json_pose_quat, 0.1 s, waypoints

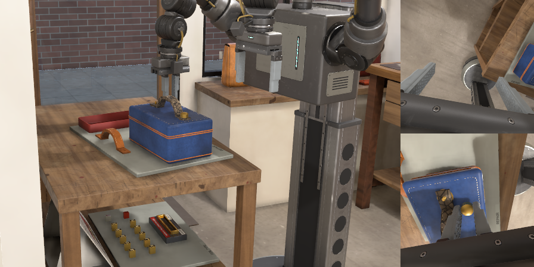R 456 -134 157, 0 0 -100, -100 0 0, 21. L 505 311 291, 0 0 -100, 0 -100 0, 110. Base. Camera 1416 1322 586, -57 -77 -30, -81 59 2
{"right": {"position": [0.456, -0.134, 0.157], "rotation": [0.001, -0.707, 0.707, -0.002], "gripper": 0.021}, "left": {"position": [0.505, 0.311, 0.291], "rotation": [0.000, 1.000, 0.000, 0.000], "gripper": 0.110}, "base": [0.000, 0.000, 0.000]}

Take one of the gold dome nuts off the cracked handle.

{"right": {"position": [0.451, -0.130, 0.143], "rotation": [0.001, -0.562, 0.827, -0.001], "gripper": 0.011}, "left": {"position": [0.505, 0.311, 0.292]}}
